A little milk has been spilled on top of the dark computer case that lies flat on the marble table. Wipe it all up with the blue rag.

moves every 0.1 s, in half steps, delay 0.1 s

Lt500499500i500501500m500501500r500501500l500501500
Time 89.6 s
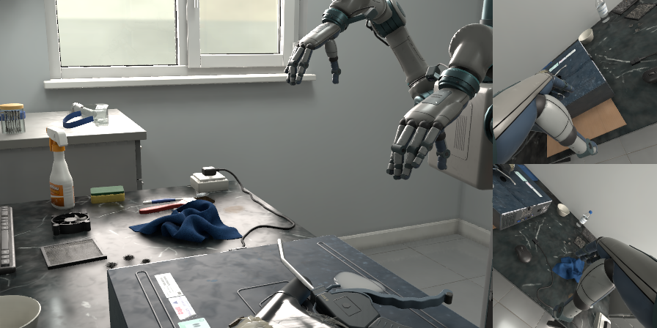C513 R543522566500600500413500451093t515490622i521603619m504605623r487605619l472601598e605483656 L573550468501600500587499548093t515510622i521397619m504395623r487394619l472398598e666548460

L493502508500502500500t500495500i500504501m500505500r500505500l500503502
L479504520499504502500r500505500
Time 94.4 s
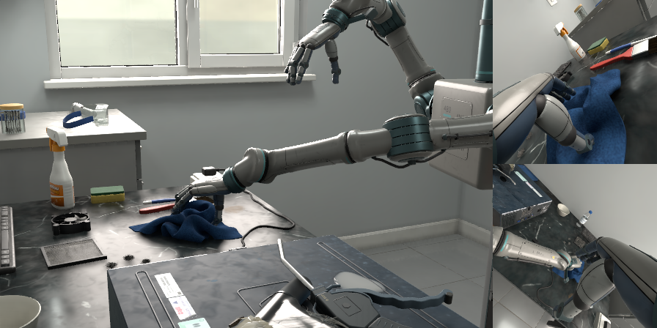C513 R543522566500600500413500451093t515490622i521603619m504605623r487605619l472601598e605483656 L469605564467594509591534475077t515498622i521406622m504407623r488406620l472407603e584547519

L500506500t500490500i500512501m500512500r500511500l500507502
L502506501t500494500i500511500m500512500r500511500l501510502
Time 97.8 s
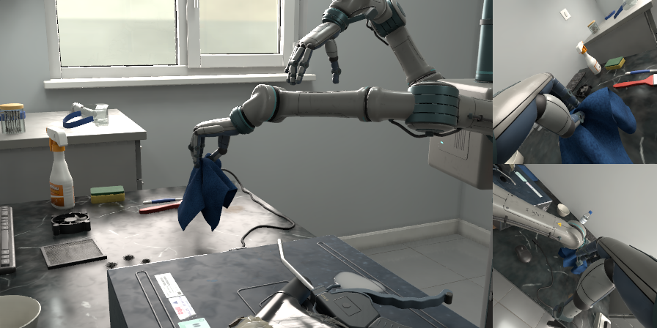C513 R543522566500600500413500451093t515490622i521603619m504605623r487605619l472601598e605483656 L475567555467594509591534475002t518462620i522443622m505446624r487452620l472450606e589530504

hold
hold
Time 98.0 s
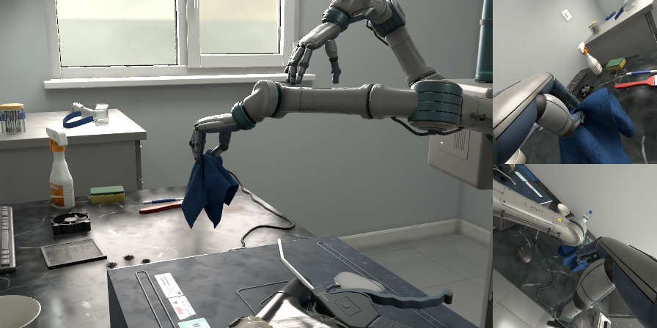C513 R543522566500600500413500451093t515490622i521603619m504605623r487605619l472601598e605483656 L475566554467594509591534475002t518462620i522443622m505446624r487452620l472450606e590529503

hold
L506490485500496500500
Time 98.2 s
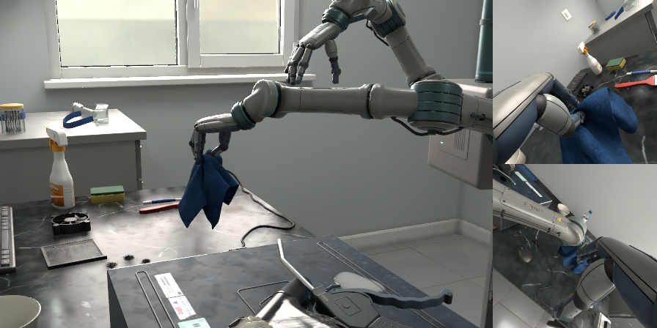C513 R543522566500600500413500451093t515490622i521603619m504605623r487605619l472601598e605483656 L475566554467594509591534475002t518462620i522443622m505446624r487452620l472450606e590529503

L516476470500492500500
L525460450499488497500
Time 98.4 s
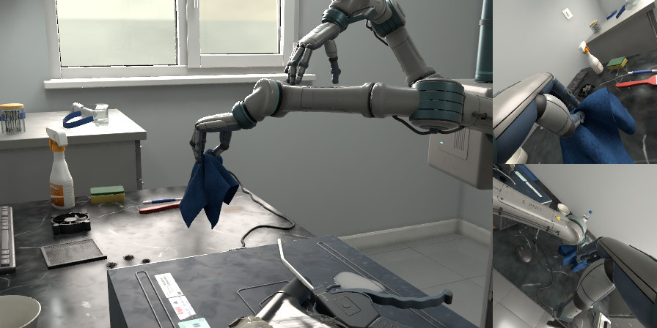C513 R543522566500600500413500451093t515490622i521603619m504605623r487605619l472601598e605483656 L476564551467594508591534477002t518462620i522443622m505446624r487452620l472450606e591528502

L534452434499484497500e536468454
L539448421499482497500e542472448
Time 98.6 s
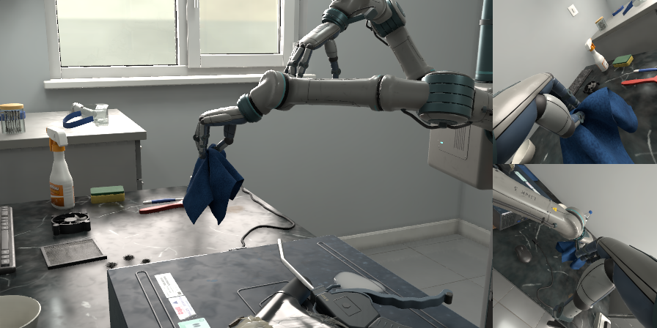C513 R543522566500600500413500451093t515490622i521603619m504605623r487605619l472601598e605483656 L478561547467594507592534480002t518462620i522443622m505446624r487452620l472450606e593525498

L541448415499480497500e547476449
L543450411500480496500e547478451
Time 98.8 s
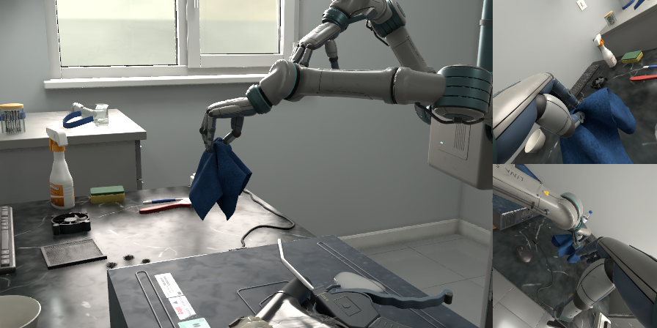C513 R543522566500600500413500451093t515490622i521603619m504605623r487605619l472601598e605483656 L484554536467594504594533488002t517462620i522443622m505446624r487452620l472450606e598521492

L545456413500482496500e548482454
L545460408499484497500e552486454
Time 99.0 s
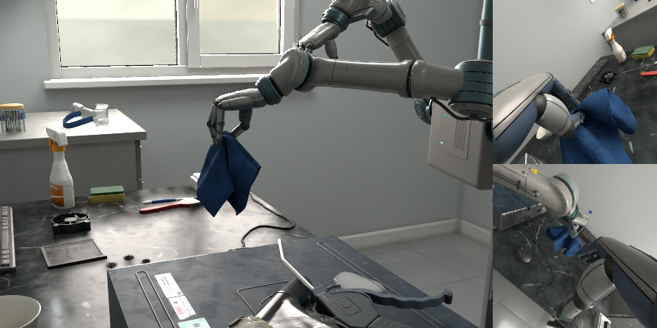C513 R543522566500600500413500451093t515490622i521603619m504605623r487605619l472601598e605483656 L489549527468595502595532495002t517462620i522443622m505445624r487452620l472450606e603519487

L544468410498482496500e549492459
L543474411500474496500
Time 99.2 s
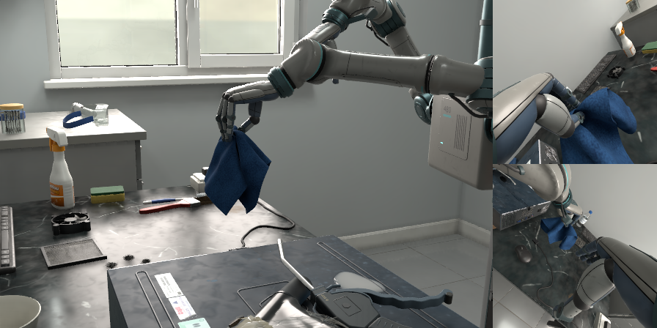C513 R543522566500600500413500451093t515490622i521603619m504605623r487605619l472601598e605483656 L494545517469595500595531501002t517462620i522443622m505445624r487452620l472450606e609518482

L542480418501468494500
L541484415501464494500
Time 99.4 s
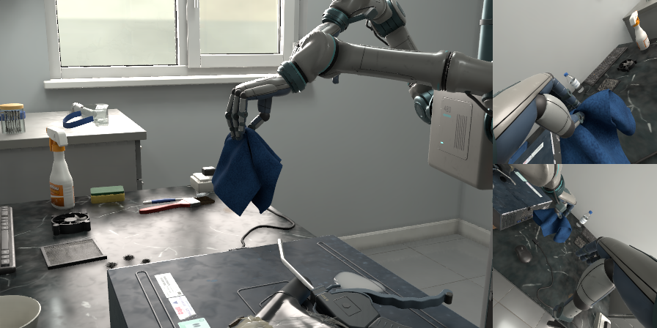C513 R543522566500600500413500451093t515490622i521603619m504605623r487605619l472601598e605483656 L498542507470595497595530511002t517462620i522443622m505445624r487452620l472450606e614517478

L543486411500464496500m500518491e537498477
L545490408500464496500e538506476
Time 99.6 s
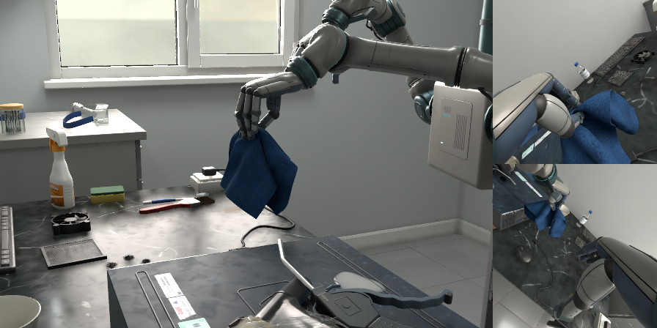C513 R543522566500600500413500451093t515490622i521603619m504605623r487605619l472601598e605483656 L503541498473596494593528524003t516462620i522444622m505445624r487452620l472450606e619515475

L545494404500466496500
L546498402502468497500t506461475m501519490
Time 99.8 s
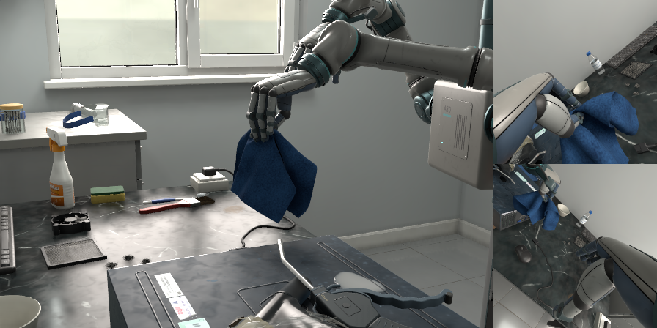C513 R543522566500600500413500451093t515490622i521603619m504605623r487605619l472601598e605483656 L508540488475596491589527536002t516462620i522444621m505445625r487452620l472450606e623516472

L546500402502468497500
L545500404500468496500
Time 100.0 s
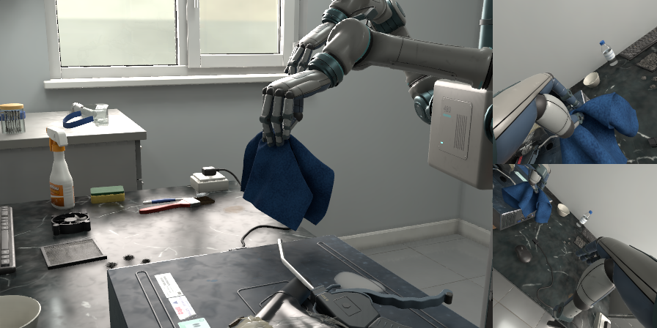C513 R543522566500600500413500451093t515490622i521603619m504605623r487605619l472601598e605483656 L514540477477597489584526547002t515462620i522444621m503446625r487452620l472450606e628517470

L546500402500466496500
L546500402500466496500e524514486
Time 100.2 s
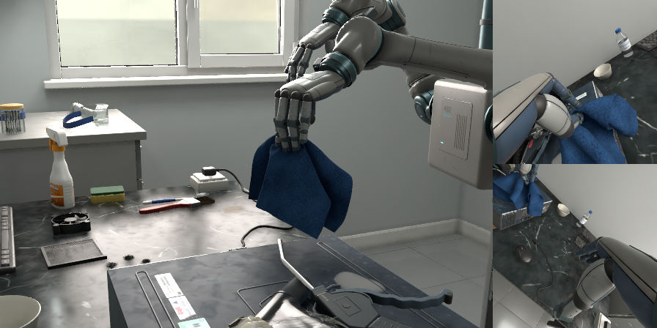C513 R543522566500600500413500451093t515490622i521603619m504605623r487605619l472601598e605483656 L519540466480597487578524557002t514462620i522444621m502446624r487452620l472450606e631518468

L544502405500468496500e519516488
L540512417503466495500i497528486
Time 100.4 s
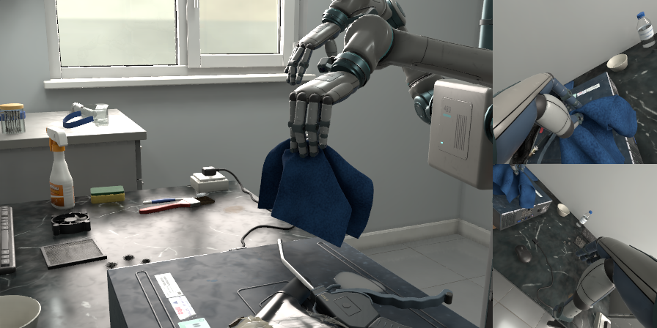C513 R543522566500600500413500451093t515490622i521603619m504605623r487605619l472601598e605483656 L523540458482597485573523564002t514462620i522444621m502446625r487451620l472450606e634519466

L532524433502468497500
L526548444499476497500
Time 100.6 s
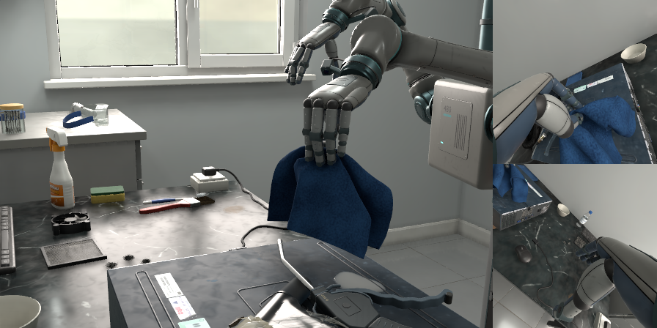C513 R543522566500600500413500451093t515490622i521603619m504605623r487605619l472601598e605483656 L529541447486598485562521575002t514462620i522445621m502446625r487451620l472450606e636521465

L522572450498488499500
L516590465500492500500
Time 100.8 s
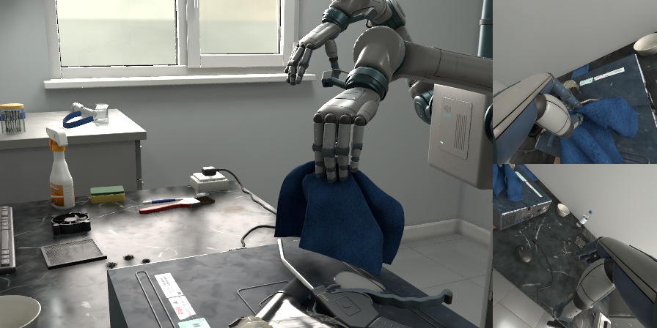C513 R543522567500600500413500451093t515490622i521603619m504605623r487605619l472601598e605483656 L532548441488598483557521580002t513462620i522445621m502446625r487451620l472450606e638522464

L509594480500492500500
L505588491500494500500
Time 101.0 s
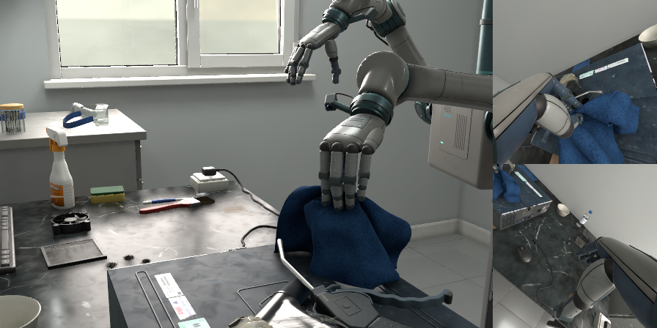C513 R543522566500600500413500451093t515490622i521603619m504605623r487605619l472601598e605483656 L533558438488598483555521581002t513462620i522445621m502446625r487451620l472450606e640526463

L503576495500496500500
L503562495500496500500
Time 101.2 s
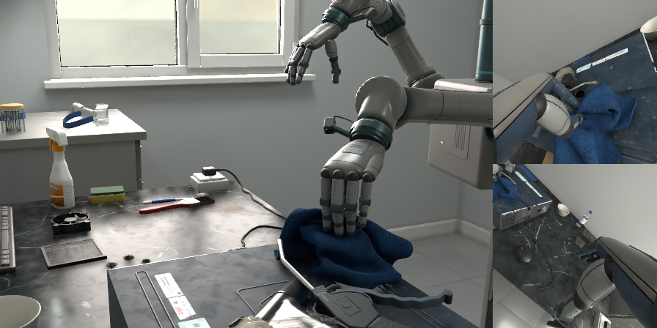C513 R543522566500600500413500451093t515490622i521603619m504605623r487605619l472601598e605483656 L534567437489598483553521582002t513462620i522445621m502446625r487451620l472450606e641528462

L501548498e499516497
L500540500
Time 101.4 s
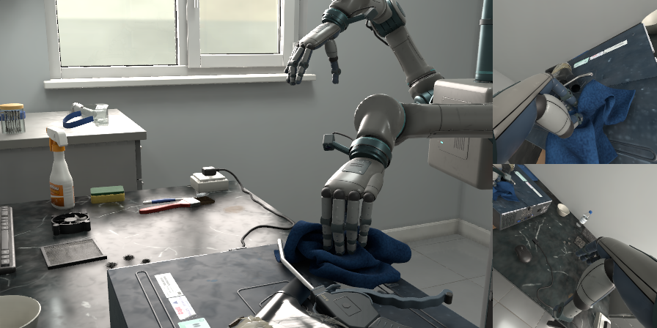C513 R543522566500600500413500451093t515490622i521603619m504605623r487605619l472601598e605483656 L534573436489598482552521583002t513462620i522445621m502446625r487451620l472450606e641530462

L500532500
L500522500
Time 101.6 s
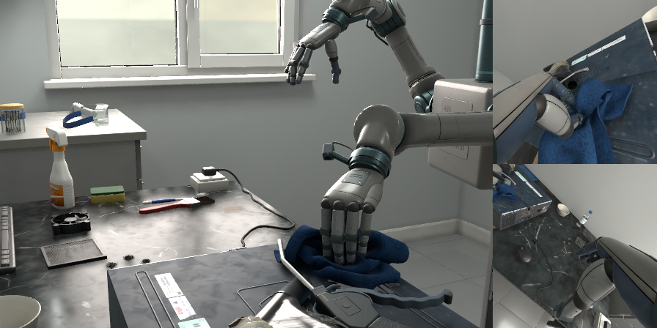C513 R543521566500600500413500451093t515490622i521603619m504605623r487605619l472601598e605483656 L534576436489598482552521583002t513462620i522445621m502446625r487451620l472450606e640531462

L500518500
hold
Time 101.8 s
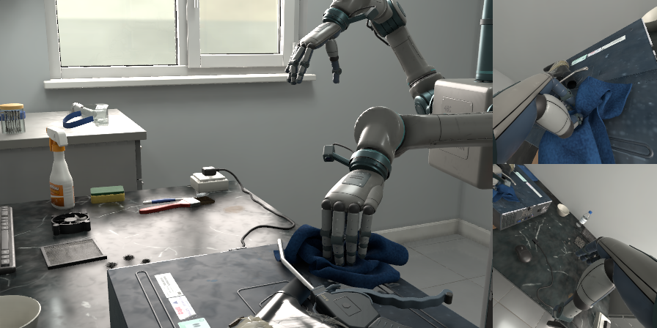C513 R544521567500600500413500451093t515490622i521603619m504605623r487605619l472601598e605483656 L534576437488598482552522583002t513462620i522445621m502446625r487451620l472450606e640531462

hold
L494514483i497528486
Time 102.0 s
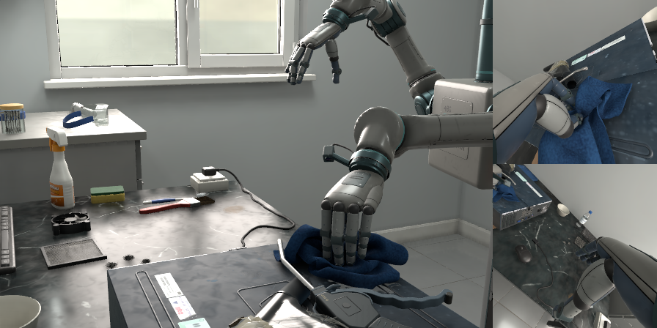C513 R543521567500600500413500451093t515490622i521603619m504605623r487605619l472601598e605483656 L534576437488598482552522583002t513462620i522445621m502446625r487451620l472450606e640531462

L488514465
L493514452t509460475
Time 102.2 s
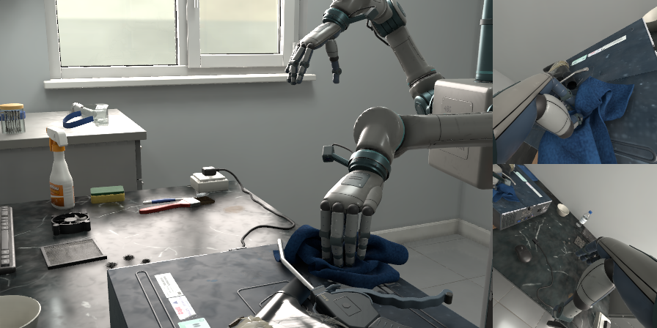C513 R544521567500600499413500451093t515490622i521603619m504605623r487605619l472601598e605483656 L533576435488598482552522583002t513462620i522445621m502446625r487451620l472450606e640531462

L506512443
L520512442
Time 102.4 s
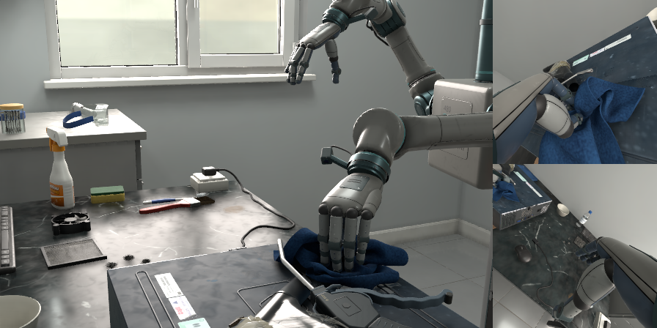C513 R543521567500600499413500451093t515490622i521603619m504605623r487605619l472601598e605483656 L532577430488598482552521583002t513462620i522445621m502446625r487451620l472450606e639531462

L530512448
L541512454
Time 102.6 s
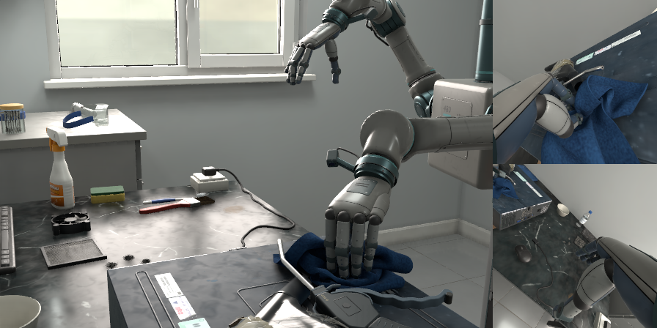C513 R543521567500600499413500451093t515490622i521603619m504605623r487605619l472601598e605483656 L534576426488598483552521583002t513462620i522445621m502446625r487451620l472450606e640532461

L545512466
L545510491
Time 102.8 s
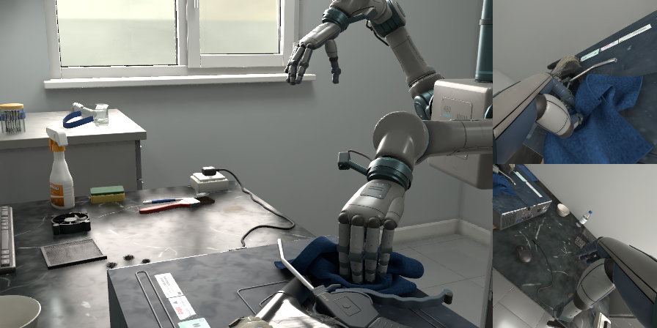C513 R543521567500600499413500451093t515490622i521603619m504605623r487605619l472601598e605483656 L538577422488598483552521583002t513462620i522445621m502445625r487451620l472450606e644534461

L536510517
L518510536
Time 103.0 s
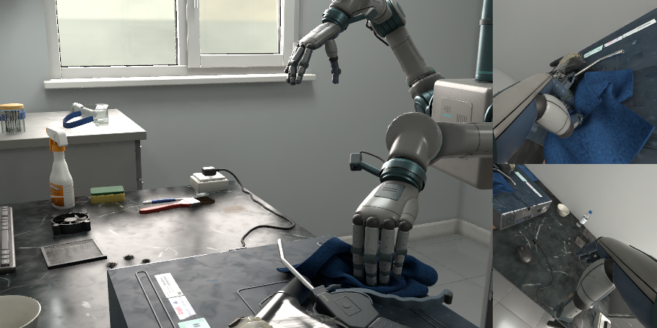C513 R543522566500600500413500451093t515490622i521603619m504605623r487605619l472601598e605483656 L543577422488598482552521583002t513462620i522445621m502445625r487451620l472450606e649536460

L499510548m503520490
L481510556
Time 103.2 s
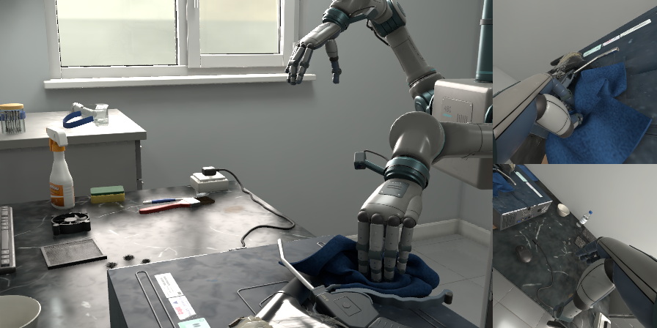C513 R543521566500600500413500451093t515490622i521603619m504605623r487605619l472601598e605483656 L545577424488598482552522583002t513462620i522445621m502445625r487451620l472450606e651537459

L466510554
L452510539
